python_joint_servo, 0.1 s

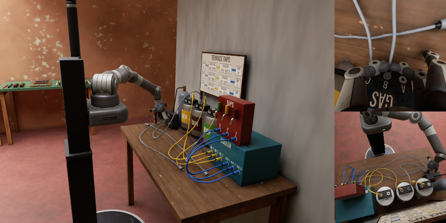R joints -66 84 -46 51 -122 -64 135, 610 491 46, 20 -12 -97, -8 99 -14, 0, tips 0 -13 159, 30 95 177, 0 6 159, -30 94 177. Torso joints 848. Base. Camera -149 -1258 696, 40 88 -28, 91 -41 2
arm.servo_j([-1.145, 1.473, -0.803, 0.898, -2.131, -1.114, 2.362])
arm.gripper.move(0.000)
arm.move_thumb(0.000, -0.013, 0.159)
arm.move_index(0.030, 0.095, 0.177)
arm.move_middle(0.000, 0.006, 0.159)
arm.move_ring(-0.030, 0.094, 0.177)
torso.move(0.848)
base.move(0.000, 0.000, 0.000)

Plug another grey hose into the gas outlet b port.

arm.servo_j([-1.157, 1.464, -0.803, 0.921, -2.130, -1.106, 2.356])
arm.move_thumb(0.000, 0.005, 0.146)
arm.move_index(0.030, 0.094, 0.176)
arm.move_middle(0.000, -0.021, 0.140)
arm.move_ring(-0.030, 0.093, 0.177)
